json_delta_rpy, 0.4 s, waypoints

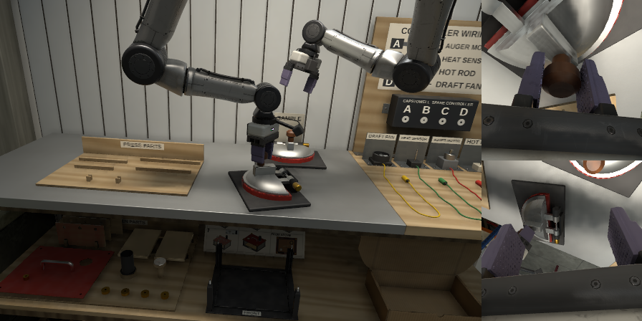R 375 -19 290, -5 26 -96, 43 -87 -25, 94. L 142 98 112, 0 0 -100, -84 54 0, 37. Base. Camera -750 158 433, 94 0 -35, 2 -100 5

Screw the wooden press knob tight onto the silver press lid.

{"right": {"position": {"x": 0.3, "y": 0.3, "z": -0.3}, "rotation": {"roll": 0.1, "pitch": 0.0, "yaw": 0.0}}, "left": {"position": {"x": 1.2, "y": 2.0, "z": 1.3}, "rotation": {"roll": 0.0, "pitch": 0.0, "yaw": -57.2}, "grip": 0.33}, "base": {"forward": -0.1, "left": 0.3, "turn_left": 0.0}}
